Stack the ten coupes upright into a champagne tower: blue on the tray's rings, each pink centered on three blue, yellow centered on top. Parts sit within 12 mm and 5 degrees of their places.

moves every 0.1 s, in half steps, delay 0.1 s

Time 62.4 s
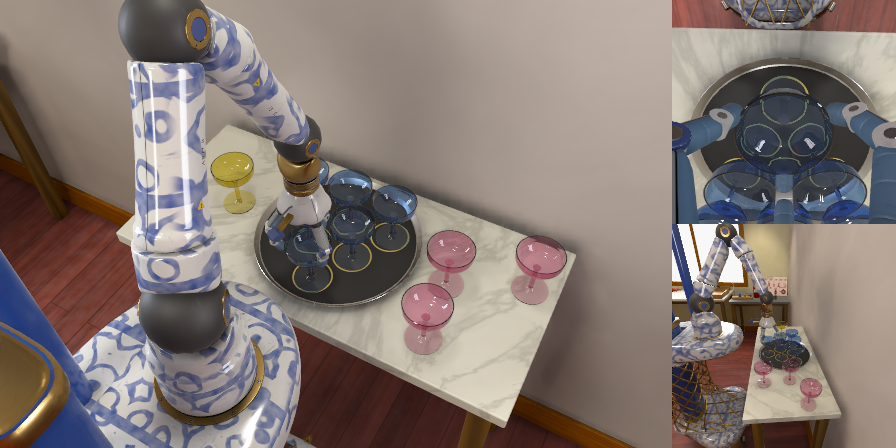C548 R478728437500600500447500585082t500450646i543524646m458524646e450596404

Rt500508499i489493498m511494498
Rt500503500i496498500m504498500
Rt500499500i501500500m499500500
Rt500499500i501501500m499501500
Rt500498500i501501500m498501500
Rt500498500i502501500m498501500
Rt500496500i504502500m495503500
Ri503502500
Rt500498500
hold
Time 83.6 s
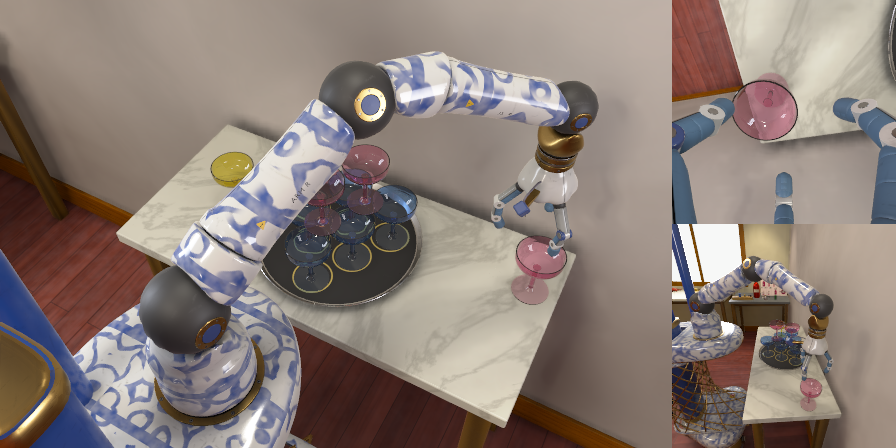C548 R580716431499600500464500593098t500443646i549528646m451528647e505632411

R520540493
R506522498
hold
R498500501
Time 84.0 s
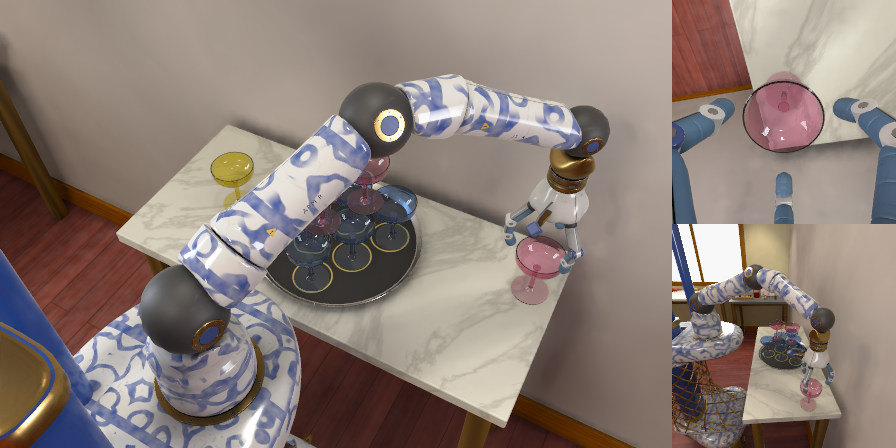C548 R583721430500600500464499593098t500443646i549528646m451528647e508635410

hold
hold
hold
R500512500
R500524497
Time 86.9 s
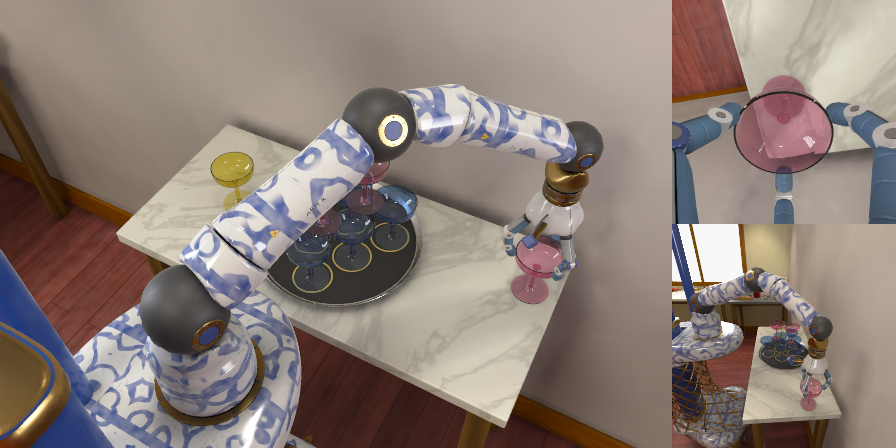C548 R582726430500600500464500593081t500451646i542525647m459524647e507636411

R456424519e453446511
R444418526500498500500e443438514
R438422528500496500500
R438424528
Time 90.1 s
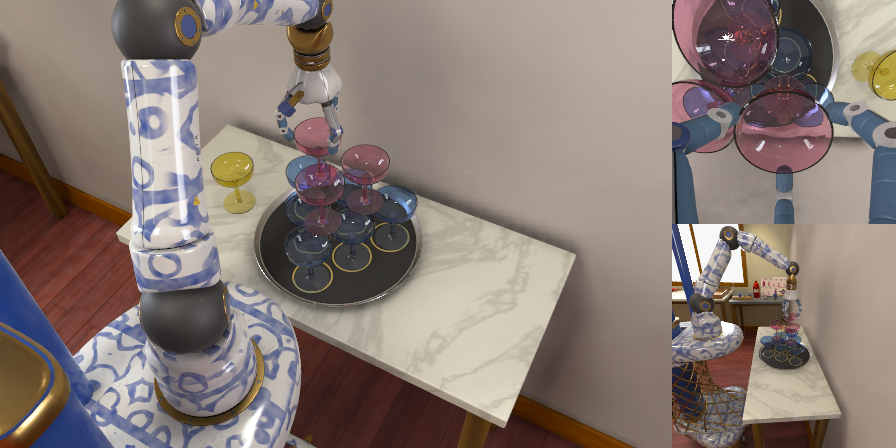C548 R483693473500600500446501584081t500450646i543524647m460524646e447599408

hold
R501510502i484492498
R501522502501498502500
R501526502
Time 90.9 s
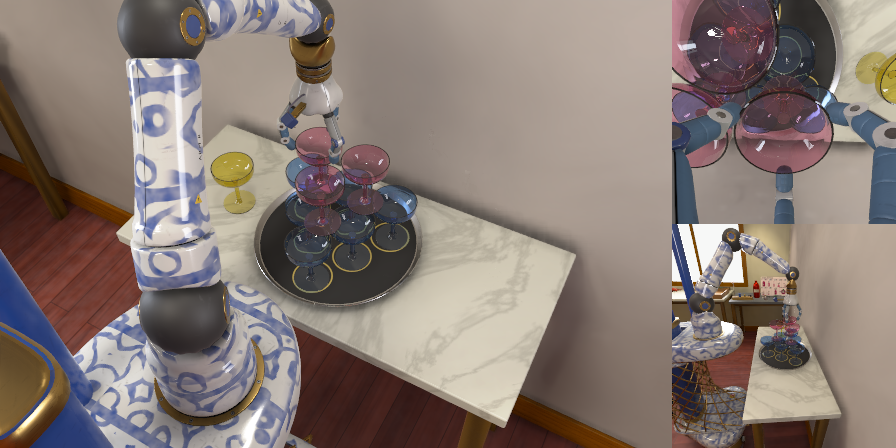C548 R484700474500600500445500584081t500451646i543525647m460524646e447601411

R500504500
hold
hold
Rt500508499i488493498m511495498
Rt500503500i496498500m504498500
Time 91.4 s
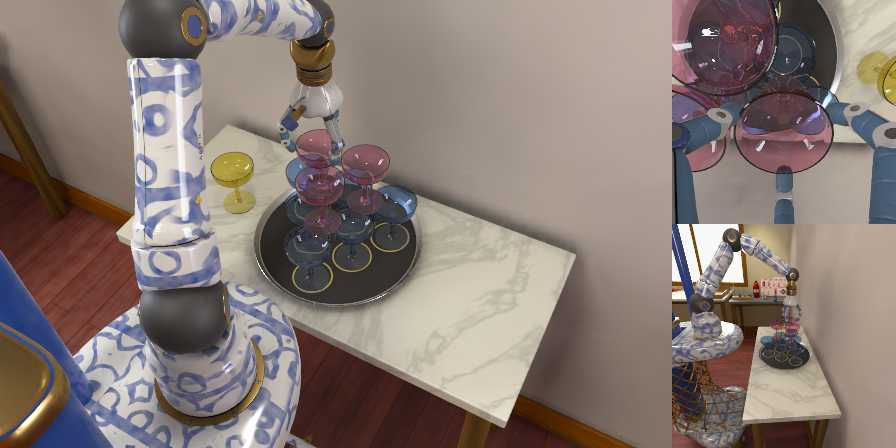C548 R484701474500600500445500584085t500449646i544526647m458525646e448601411

Rt500499500i501500500m499500500
Rt500499500i501501500m499501500
Rt500498500i501501500m499501500
Rt500498500i502501500m498501500
Rt500496500i503502500m497502500
Rt500498500i502501500m497502500
Rm497502500
Rm498501500
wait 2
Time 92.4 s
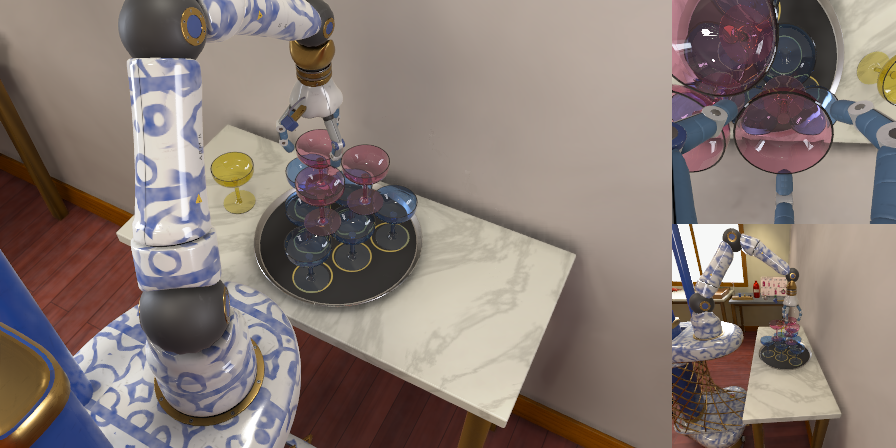C548 R484701474500600500445500584092t500446646i546527647m454527647e447601411

R500478500e492496493
R497456500
R491440502
R482438506
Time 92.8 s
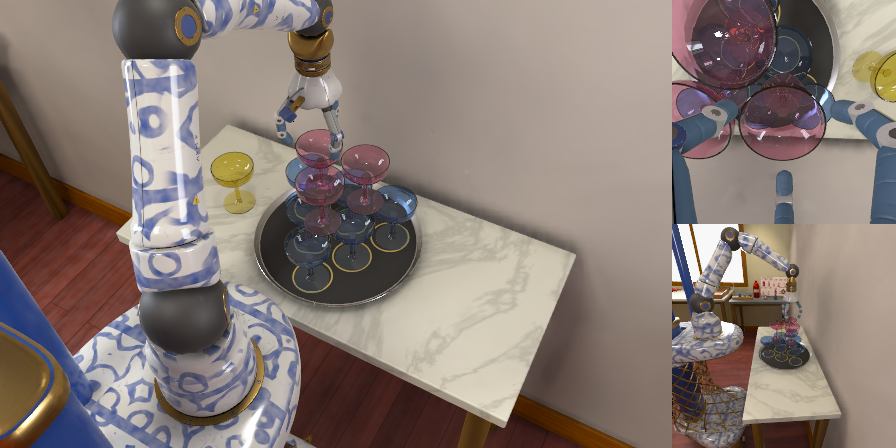C548 R483693474500600500445500584092t500446646i546527647m454527647e446599408

R460456513
R436478522
R416490529
R406498532
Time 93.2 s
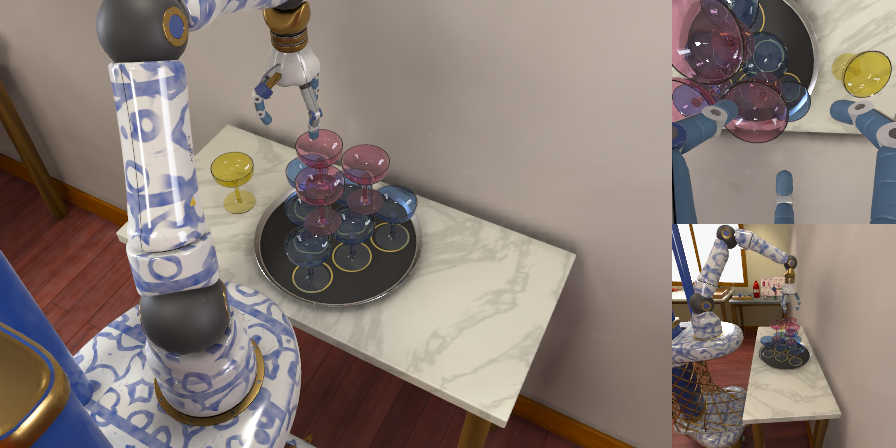C548 R470686478500600500445500584092t500446646i546527647m454527647e442598406

R406508532
R412520530e462514516
R428546525
R440570521
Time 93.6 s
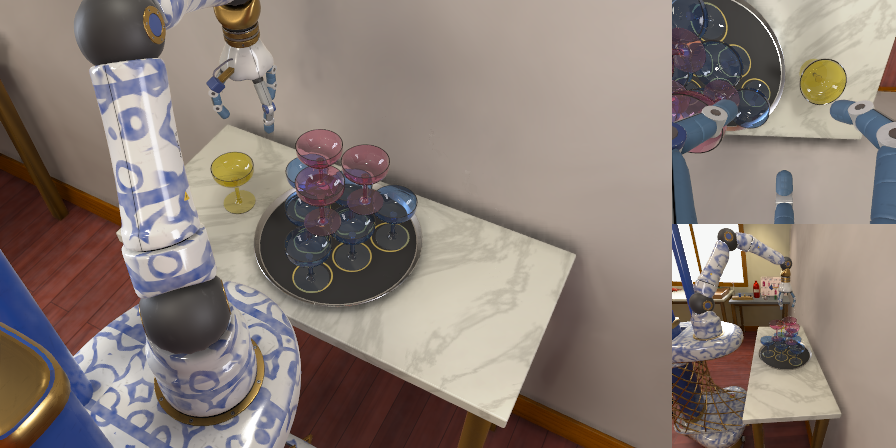C548 R452689484500600500445500584092t500446646i546527647m454527647e436600408

R446582519
R449586516
R457588513
R467584513503500500500
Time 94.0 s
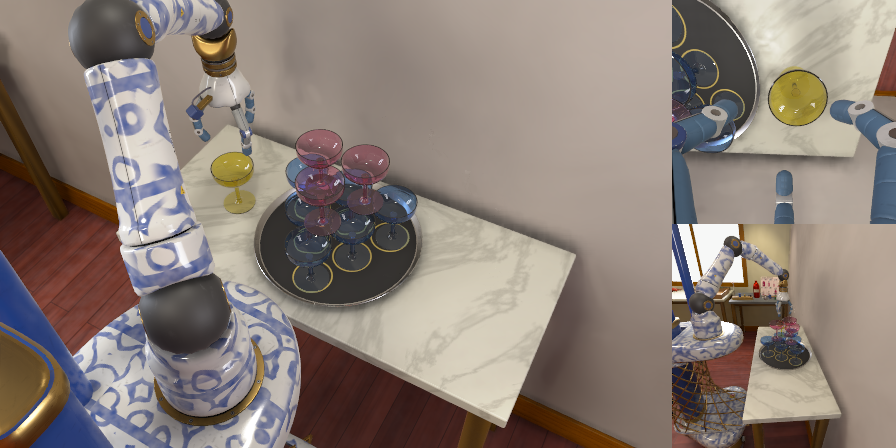C548 R439711488500600499445501584092t500446646i546527647m454527647e429609418

R480564507
R491544502e487520515
R499522498
hold
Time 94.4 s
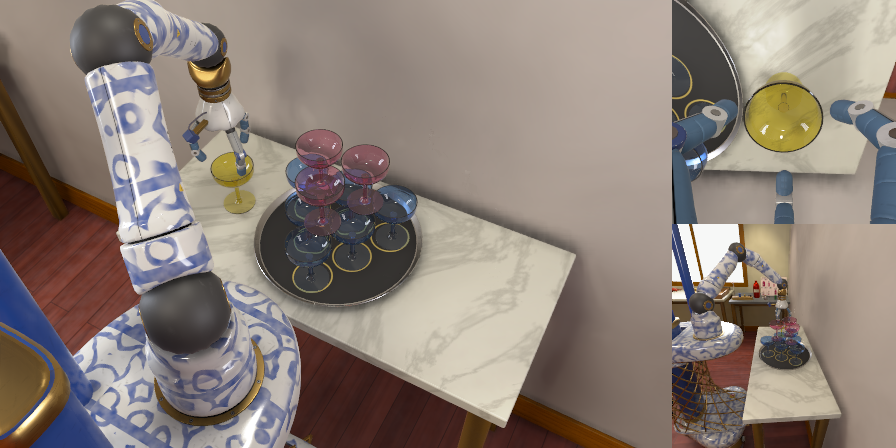C548 R437721489500600500446500584092t500446646i546527647m454527647e426614422

R500500500
hold
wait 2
R503512500499500498500t500497500i503501500m497501500
R504524502
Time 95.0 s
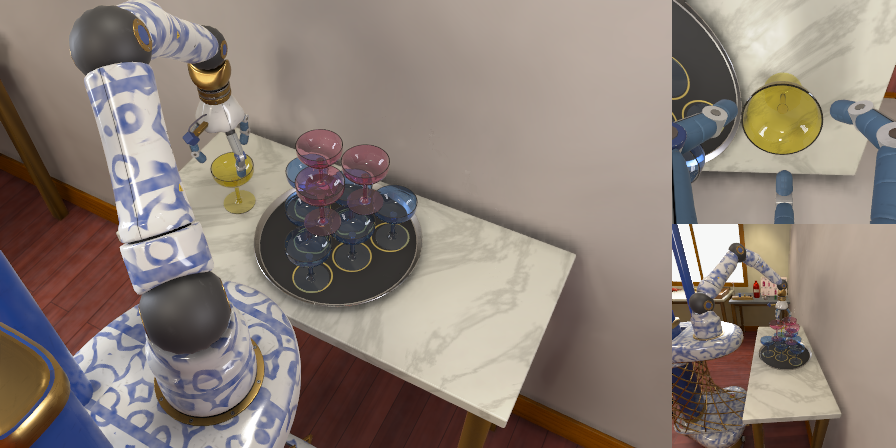C548 R437722489500600500446500584092t500446646i547527647m454527647e426614422

R503528500
R502524499
R500518500
R500512500
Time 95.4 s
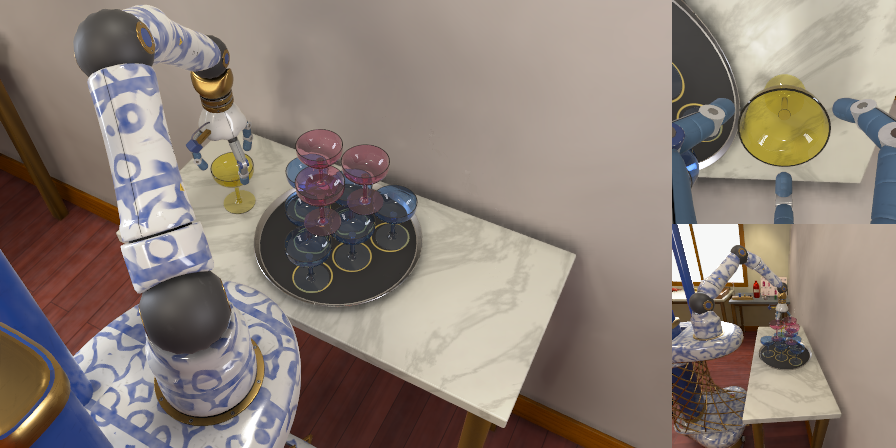C548 R437727489500600500446501584097t500443646i549528647m451528647e426617425

R500506500
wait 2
Rt500504500i498499500m503499500
Rt500506500i496498500m505498500
hold
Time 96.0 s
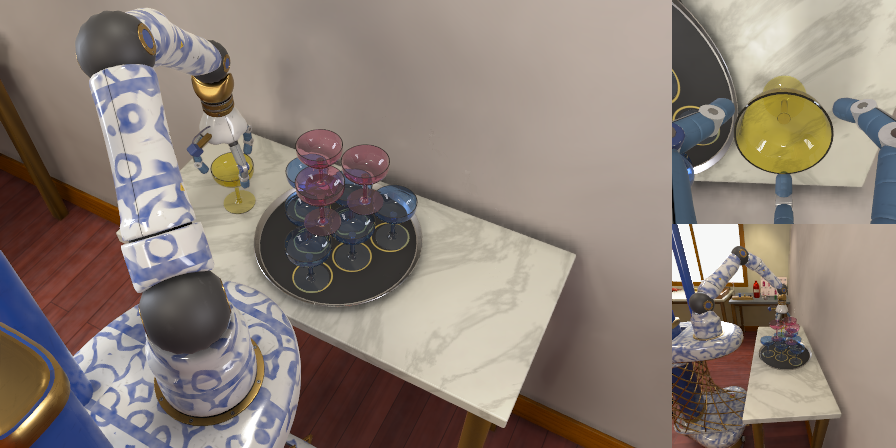C548 R437729489500600500446500584095t500445646i548528647m452528647e426617425

Rt500504500i496498500m504497500
Rt500504500i496498500m504497500
Rt500504500i496497500m504497500
Rt500505500i496497500m504497500
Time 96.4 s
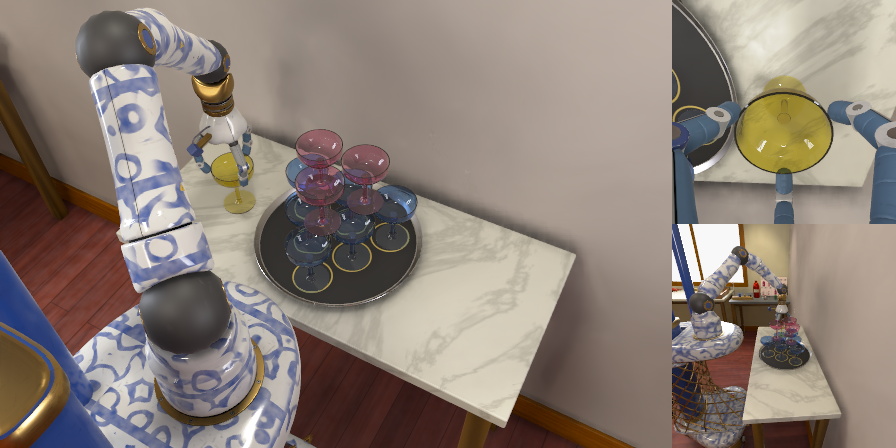C548 R437729489500600500446500584083t500450646i544525647m457525647e426617425

Rt500500501i499500500m501500500
Rt500504500i494497500m506497500
Rt500509499i488493499m512493499
Rt500513498i485491497m515491497
Rt500512498
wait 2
R503476500i486492498
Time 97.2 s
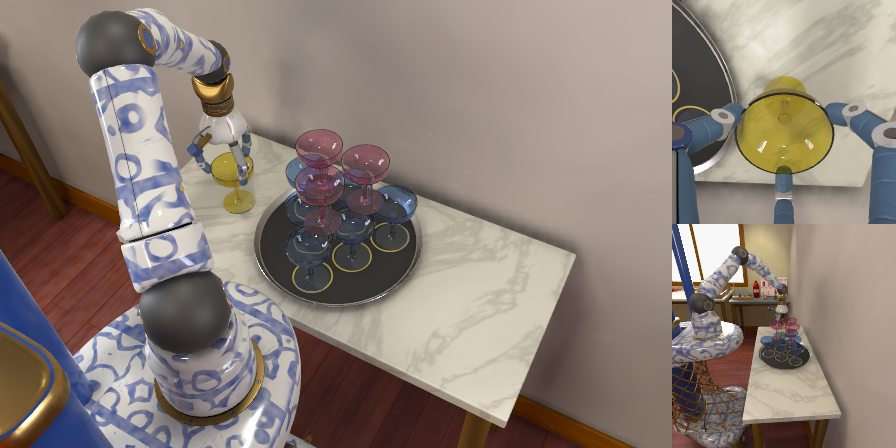C548 R437729489500600500446500584079t500453647i542524646m459523646e426617425

R506452498
R515428491
R526412485
R534404482
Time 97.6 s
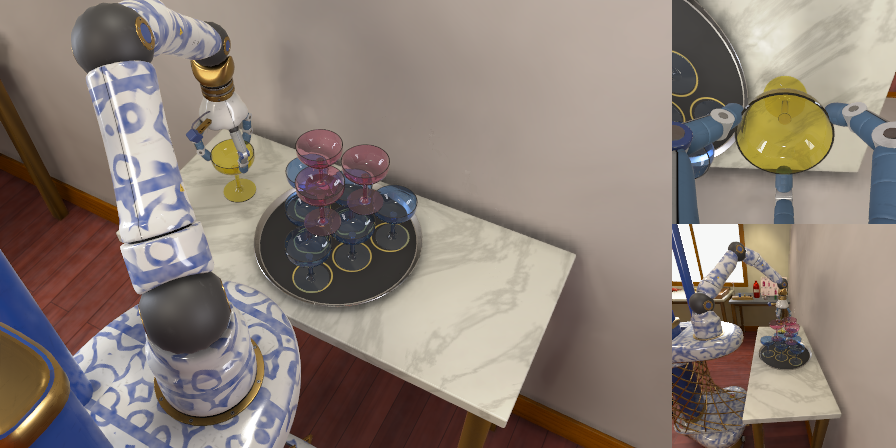C548 R440714488500600500446500584079t500453647i542524646m459524646e429609418

R538404481
R540402479e520462457
R539402478e517466459
R537404479e521470461
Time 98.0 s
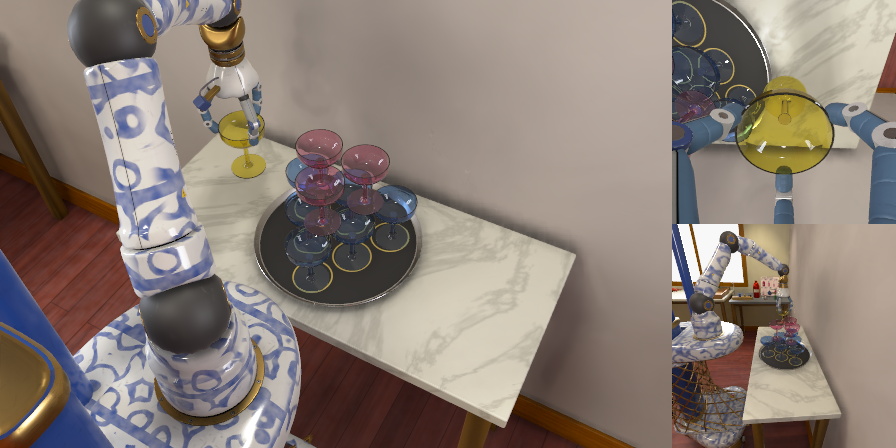C548 R449692483500600500446500584079t500452647i542524646m459524646e434601408

R538404481e522476463
R543406480e522480466
R546414477e521482471
R556438472
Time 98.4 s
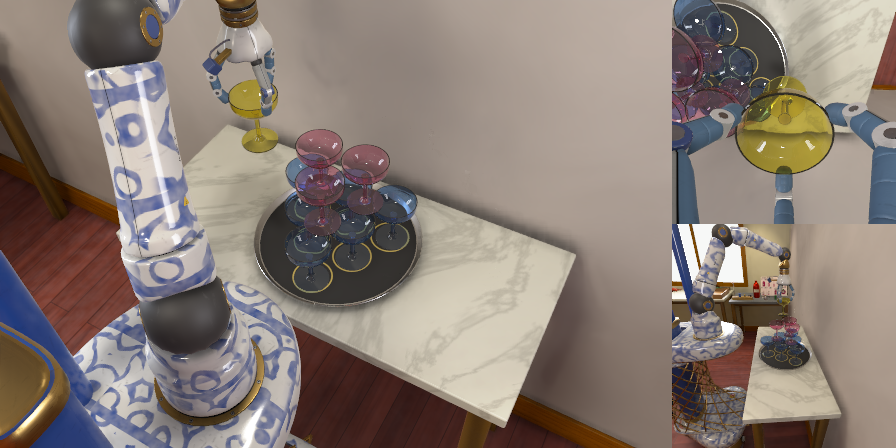C548 R458672478500600500445500584079t500452647i542524646m459524646e439595400

R570464463
R583482457
R590492453
R590496453500500500500
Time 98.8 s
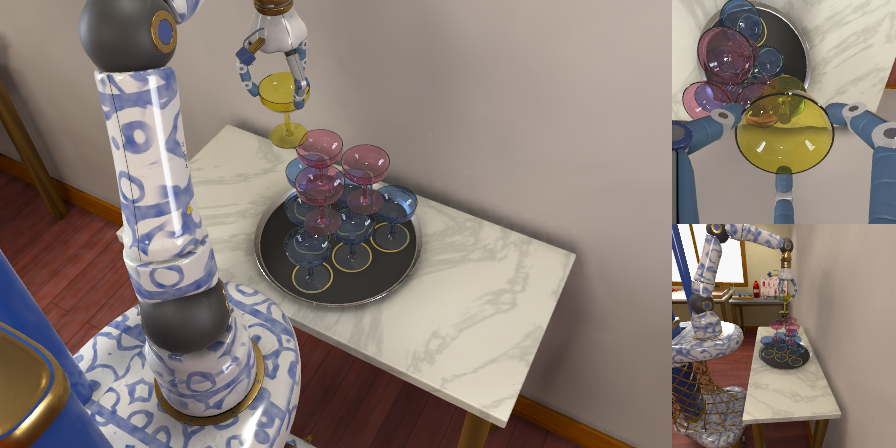C548 R476667470500600500445500584079t500453647i542524646m459524646e445592395

R584496455
R564496466
R543496477
R521498489
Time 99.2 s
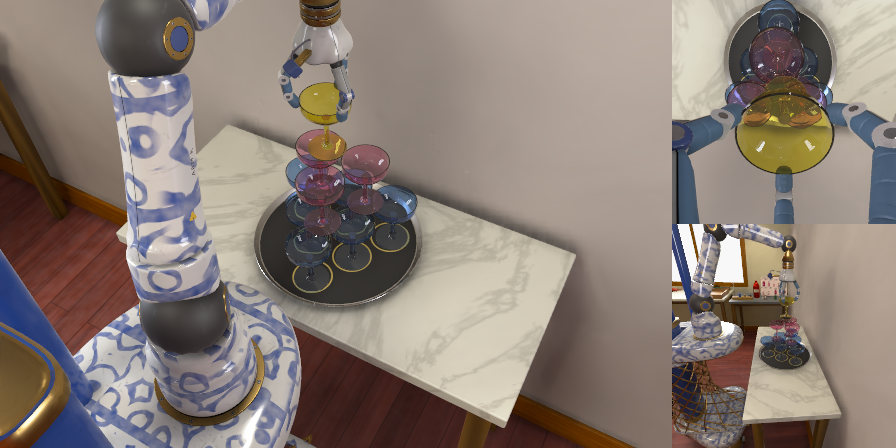C548 R490666462500600501445500584079t500453647i542524646m459524646e449592393

hold
hold
hold
hold
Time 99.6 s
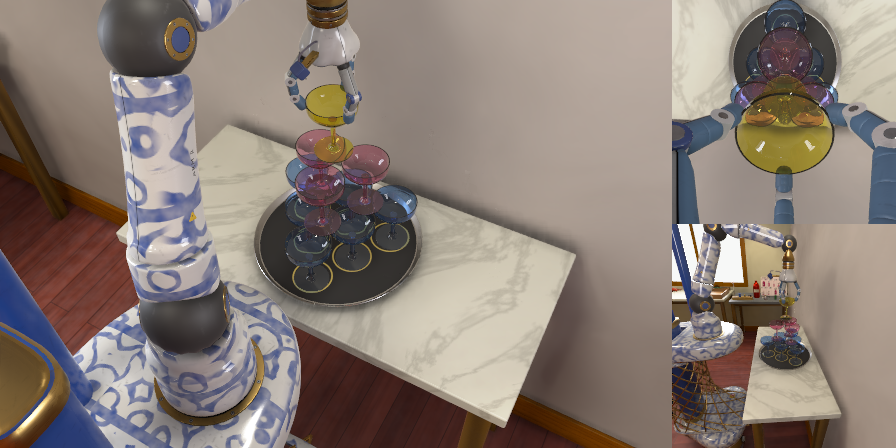C548 R491666462500600500445500584079t500453647i542524646m459524646e449592393

R500510500
R500522500498502501500
R500526500
R500526500500500500500
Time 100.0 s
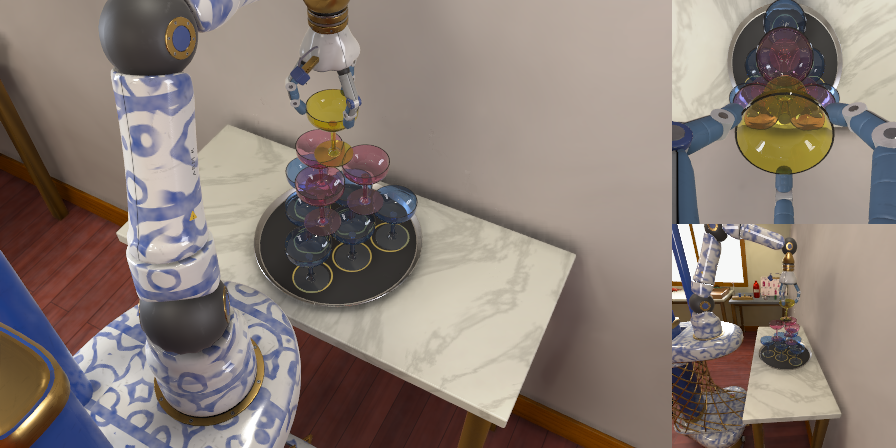C548 R491671462500600499446500584079t500453647i542524646m459524646e449592394

R502518499
R502512499
R500508500
hold
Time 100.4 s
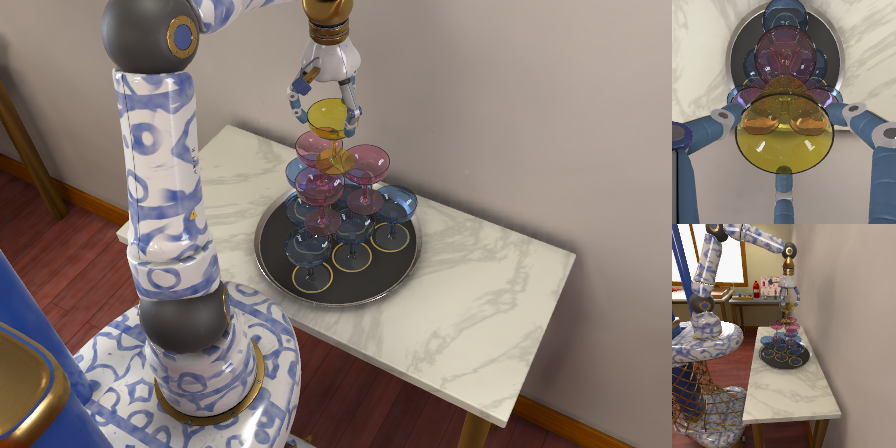C548 R491674462500600500446500584079t500453646i542524646m459524646e449592395

hold
R500502500
hold
hold
R500500500
hold
hold
Rm514491498
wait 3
R500500500
Rt500508499i490494499m510493499
Rt500502500i497498500m503498500
R500502500t500499500i501500500m499500500
Rt500499500i501501500m499501500
Rt500498500i502501500m499501500
Rt500498500i502501500m498501500
Rt500494500i505503500m495503500
Rt500493500i505503500m493504500
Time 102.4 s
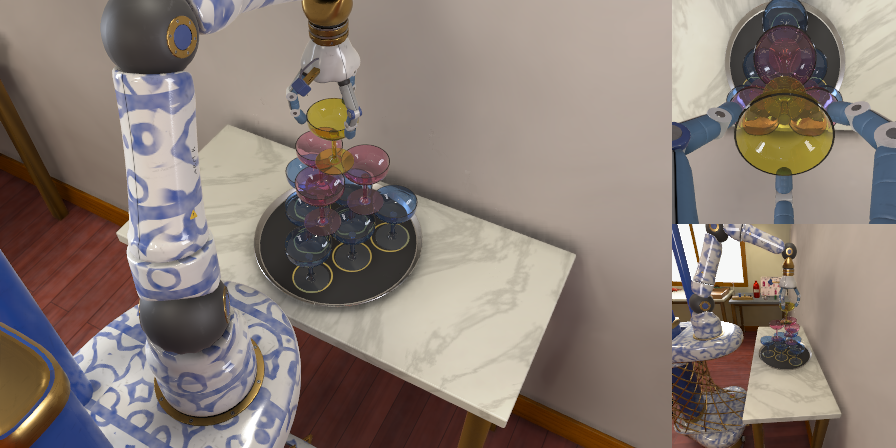C548 R491674462500600500446500584087t500448647i545526647m456525647e449592395

Rm495503500
Ri502501500
hold
hold
R500480500t500497500i503501500m497502500
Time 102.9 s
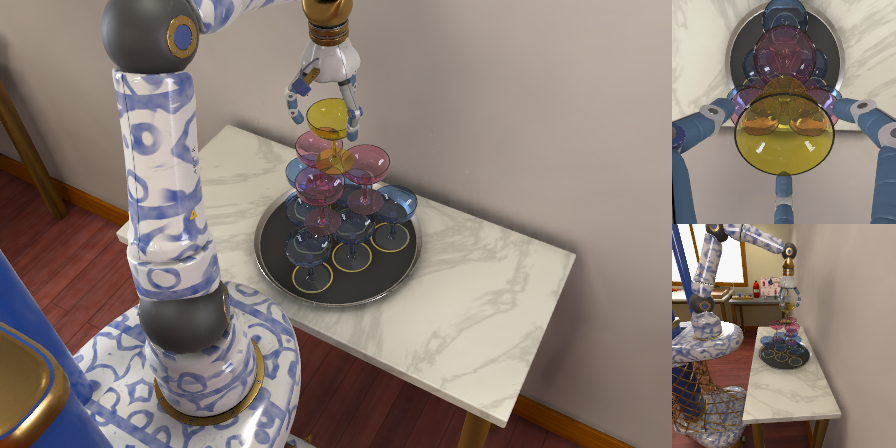C548 R491674462500600500446500584097t500443647i549528647m451528647e449592395

R499460498t500492500i508504500m492504500
R497446492t500487500i512507500m488507500
R493438485t500488500i511506500m490506500
R482448466t500493500
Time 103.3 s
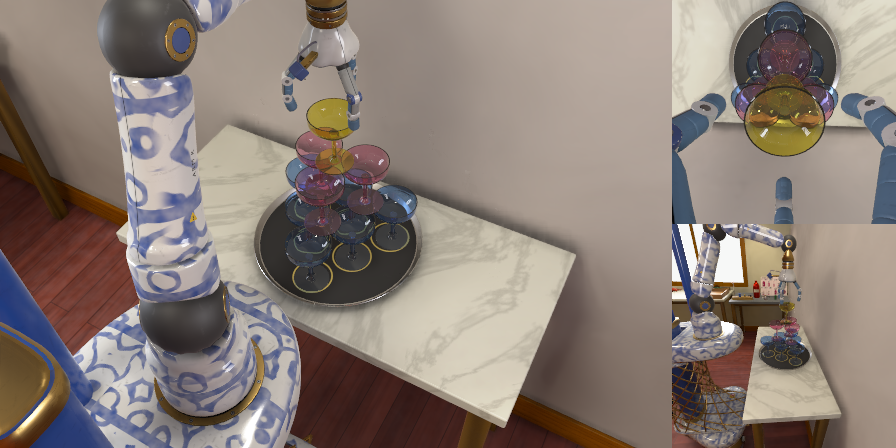C548 R490663460500600500446500584122t500431647i560534647m440534647e449591390

R470464448
R463474435m499501500
R462480434
R470486448
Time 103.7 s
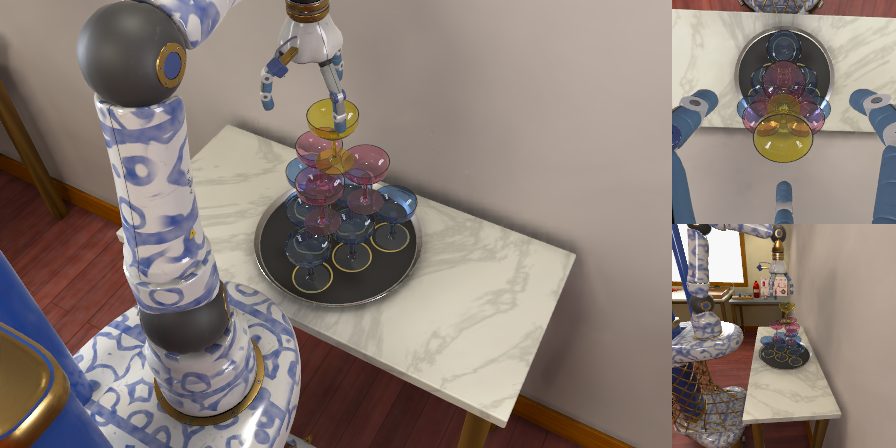C548 R483656447500600501446500584127t500428647i562535647m438536647e451587372

R480492465
R489496483
hold
R500500500
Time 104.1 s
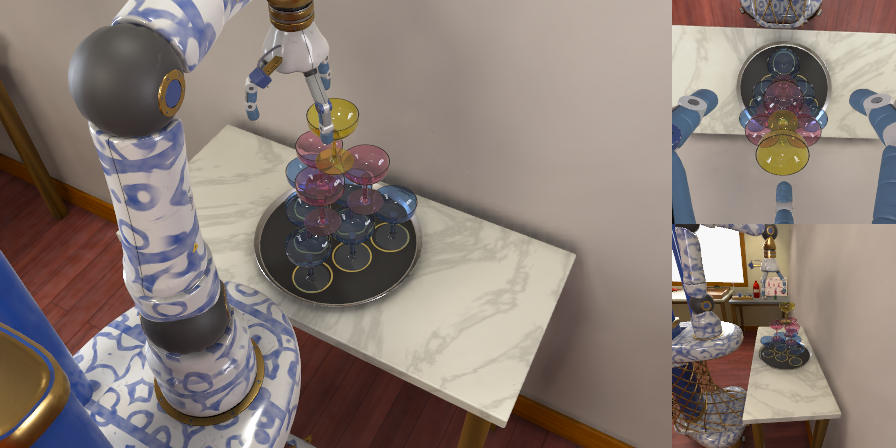C548 R480655442500600500446500584128t500428647i562535647m438536647e452586366

hold
hold
hold
hold
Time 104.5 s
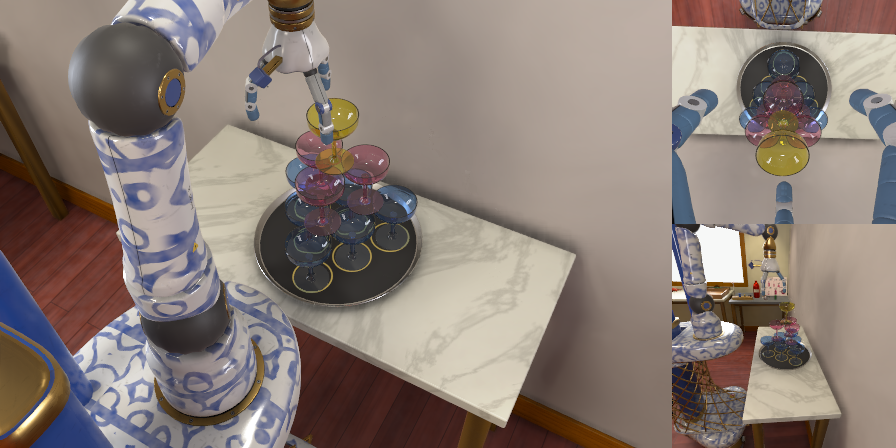C548 R480655442500600500446500584128t500428647i562535647m438536647e451586366

hold
hold
hold
hold
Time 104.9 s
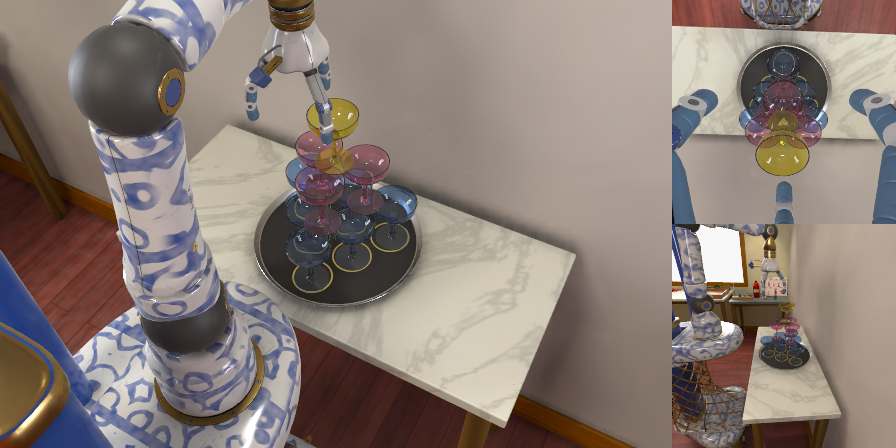C548 R480655442500600500446500584128t500428647i562535647m438536647e451586366

done
